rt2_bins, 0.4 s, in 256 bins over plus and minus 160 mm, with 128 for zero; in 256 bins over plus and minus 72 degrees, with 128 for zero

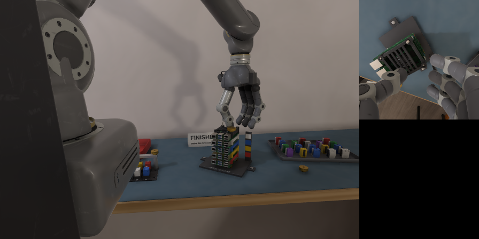R 440 -352 153, 0 0 -100, 43 -90 -1, 36, tips 0 -33 176, 30 26 178, 0 27 178, -30 26 178. Base. Camera -194 -197 310, 97 5 -23, 5 -100 -4

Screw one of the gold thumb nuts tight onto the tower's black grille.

0 101 123 128 128 128 128 203 128 129 128 128 128 128 128 128 128 128 128 128 128 128 128
